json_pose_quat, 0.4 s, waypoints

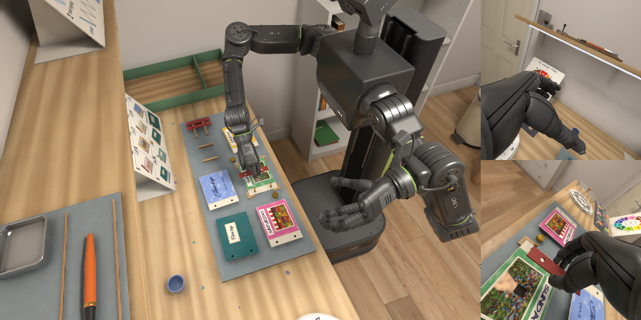R 443 86 74, -1 4 -100, 0 100 4, 16, tips 13 25 104, 20 54 105, 5 54 105, -8 35 48, -18 35 44. L 397 455 410, 72 -56 -41, -64 -76 -8, 81, tips 13 10 103, 18 -89 104, 3 -90 105, -11 -90 102, -24 -88 86. Base. Camera 626 745 946, -13 -63 -76, -95 29 -7
{"right": {"position": [0.443, 0.086, 0.074], "rotation": [0.007, -0.002, -1.000, -0.019], "gripper": 0.016, "thumb": [0.013, 0.025, 0.104], "index": [0.020, 0.054, 0.105], "middle": [0.005, 0.054, 0.105], "ring": [-0.008, 0.035, 0.048], "little": [-0.018, 0.035, 0.044]}, "left": {"position": [0.397, 0.455, 0.410], "rotation": [0.153, 0.782, -0.308, 0.520], "gripper": 0.081, "thumb": [0.013, 0.010, 0.103], "index": [0.018, -0.089, 0.104], "middle": [0.003, -0.090, 0.105], "ring": [-0.011, -0.090, 0.102], "little": [-0.024, -0.088, 0.086]}, "base": [0.000, 0.000, 0.000]}

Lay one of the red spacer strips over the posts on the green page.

{"right": {"position": [0.425, 0.130, 0.072], "rotation": [0.006, -0.003, -1.000, -0.022], "gripper": 0.002, "thumb": [0.014, 0.032, 0.103], "index": [0.019, 0.051, 0.104], "middle": [0.005, 0.051, 0.104], "little": [-0.018, 0.034, 0.044]}}
